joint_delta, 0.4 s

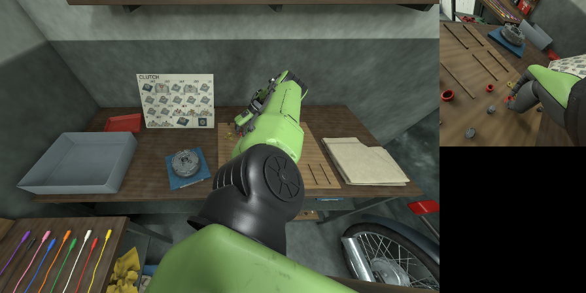R joints -62 86 47 67 50, 204 -643 43, 0 0 -100, 75 67 0, 4, tips 16 33 124, 16 60 126, 7 44 66, -10 42 59. Torso joints 754. Base. Head -66 52. Camera 80 -69 652, 25 -56 -79, -91 -41 0

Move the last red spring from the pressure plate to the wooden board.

R500500498504501496t499506499i501493498m500500501r500500500 T498 B500500500
